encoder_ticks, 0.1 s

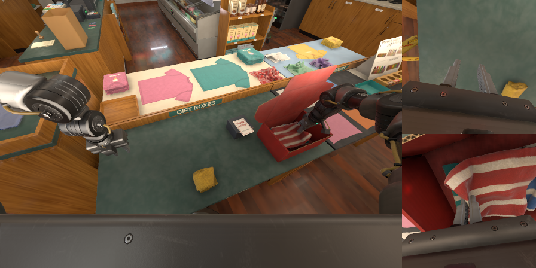R joints 86 45 -125 49 -51 16 84, 596 -585 874, 12 -7 -99, -33 94 -10, 5. L joints 112 48 -121 143 -73 -10 21, 380 318 1021, 14 5 -99, 34 -94 0, 36. Torso joints 813. Base. Head 0 54. Camera 123 0 1499, 58 0 -81, 0 -100 0
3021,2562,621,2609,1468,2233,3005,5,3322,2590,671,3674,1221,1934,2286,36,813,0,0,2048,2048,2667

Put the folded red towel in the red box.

3009,2552,618,2568,1472,2275,2989,3,3322,2590,671,3675,1221,1934,2286,36,813,0,0,2048,2047,2667
